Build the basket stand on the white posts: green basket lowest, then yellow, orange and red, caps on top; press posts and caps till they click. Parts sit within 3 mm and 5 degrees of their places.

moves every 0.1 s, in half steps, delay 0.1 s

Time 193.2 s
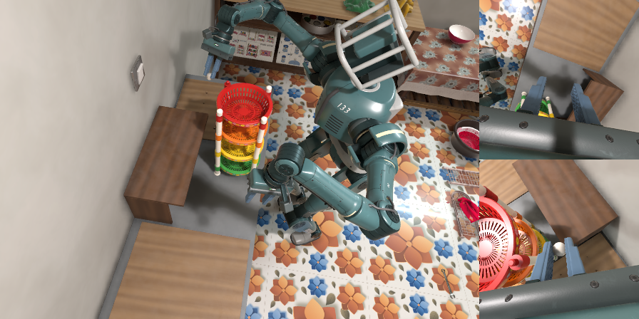C556 R487703477472581448412500547018e544685562 L526703352475597499403475496039e603685332

R567444470500480500500
R554462477500482500500
R538484484500488500500
R521502490498494500500
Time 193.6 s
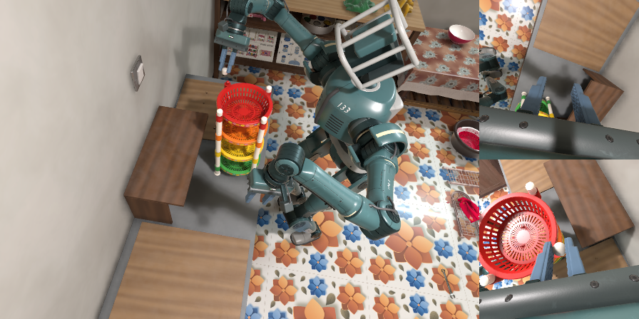C556 R500691471480581444406500533018e544680560 L526703352475597499403475496039e603685332

R508508497
hold
hold
hold
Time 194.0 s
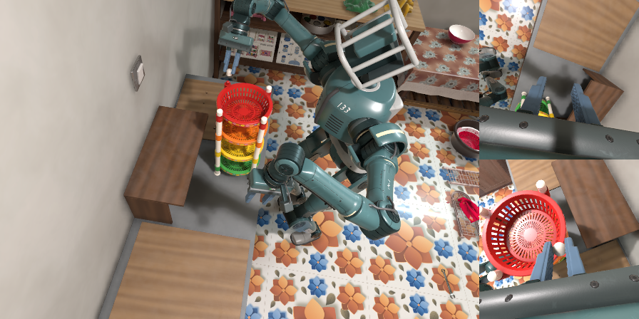C556 R503691470482580443405500531018e544681560 L526703352475597499403475496039e603685332

R496518500
R494536499
R496542500
R498534500e503508506
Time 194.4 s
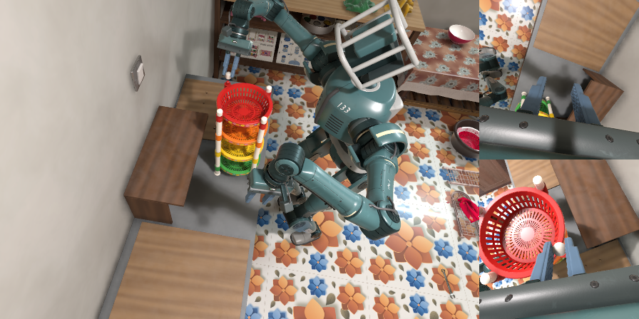C556 R503696470482580443405500531018e544682561 L526703352475597499403475496039e603685332

R500530500e504504504
R500528500
R500528500
R498540498
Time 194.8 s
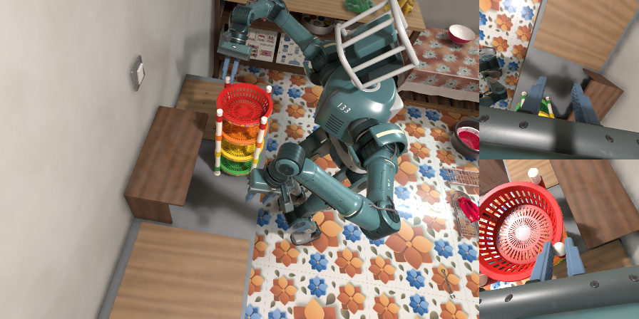C556 R502700470480580443405499531018e545684563 L526703352475597499403475496039e603685332

R498550496
R497538494
R499540494
hold
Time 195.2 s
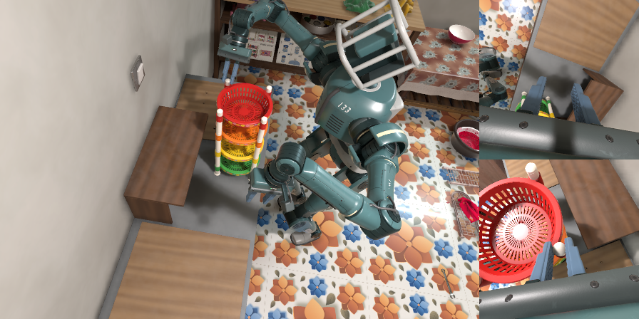C556 R502703470480579442405499531018e546686564 L526703352475597499403475496039e603685332

hold
R498520496
R498502498507500495521
R498498498
hold
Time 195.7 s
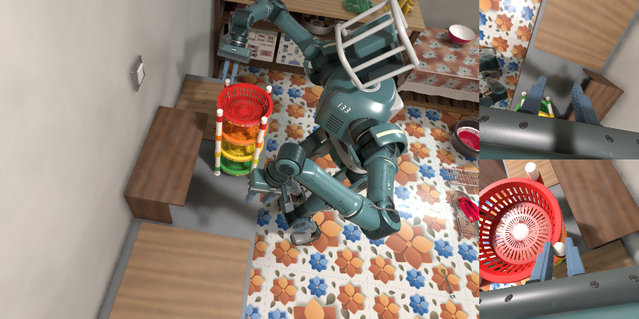C556 R502703470481580443405500531018e545686563 L526703352475597499403475496039e603685332

hold
hold
hold
R500496500
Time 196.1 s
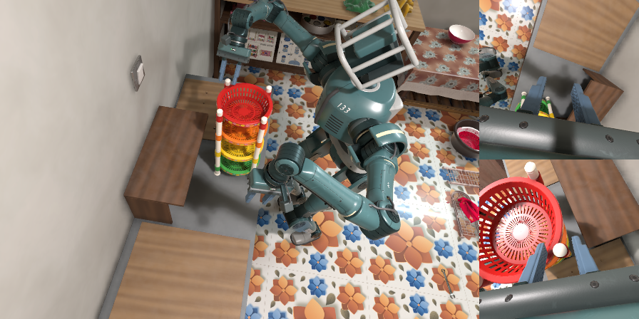C556 R502703470482580444405500531039e545685563 L526703352475597499403475496039e603685332

R500480500
R500466502
R499462512
R498468526
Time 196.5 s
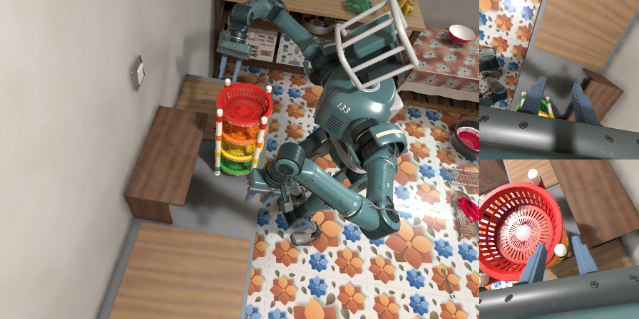C556 R502698470482580444405500531039e545684562 L526703352475597499403475496039e603685332

R497482534e517496516
R498492540
R496500558
R495502578498500502500
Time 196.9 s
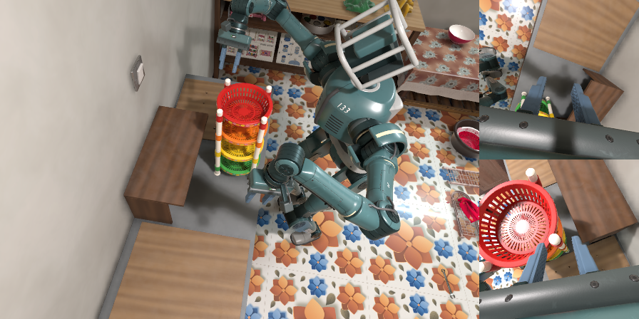C556 R502695478482580444405500531039e547683564 L526703352475597499403475496039e603685332

R491504596
R492502602498500502500
R492502602
R493504594
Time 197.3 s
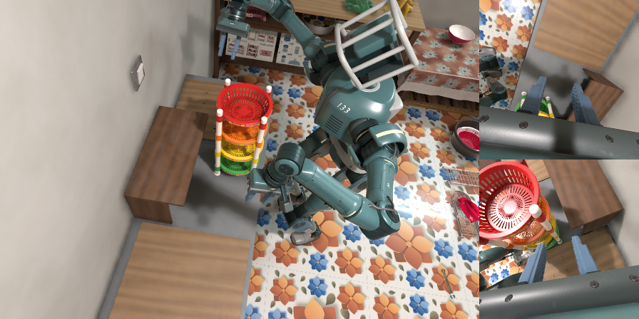C556 R500695498480579442405499531039e555690573 L526703352475597499403475496039e603685332

R493502572500500500500
R495500550
R498500524
hold
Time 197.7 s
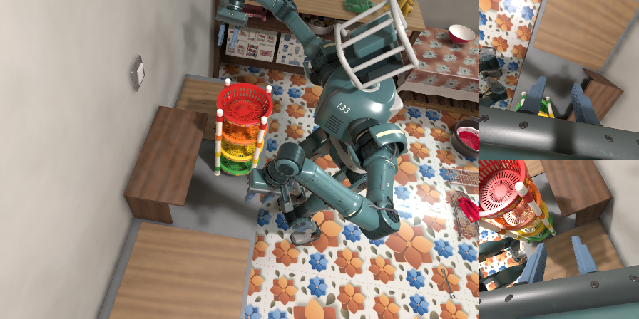C556 R499695511480579442405499531039e561694578 L526703352475597499403475496039e603685332

R500502500
hold
hold
hold
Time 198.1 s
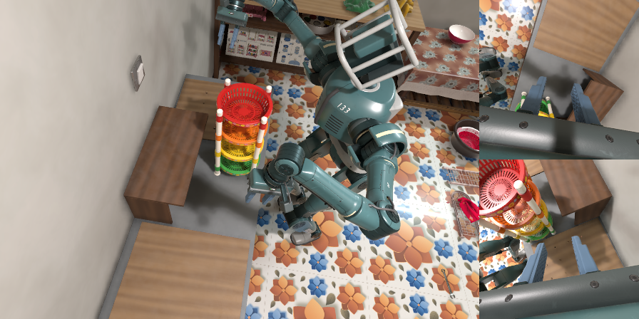C556 R499696512480579442405499531039e561694578 L526703352475597499403475496039e603685332

hold
hold
hold
hold
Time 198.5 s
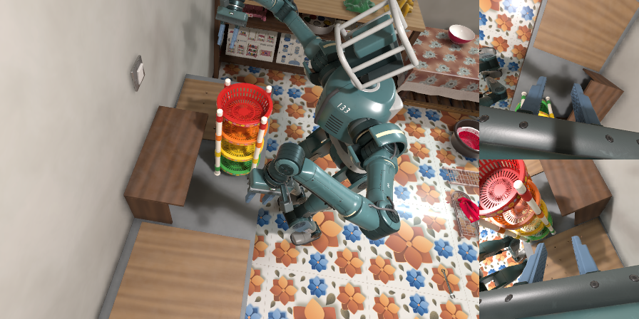C556 R499696512480579442405499531039e561694578 L526703352475597499403475496039e603685332

done
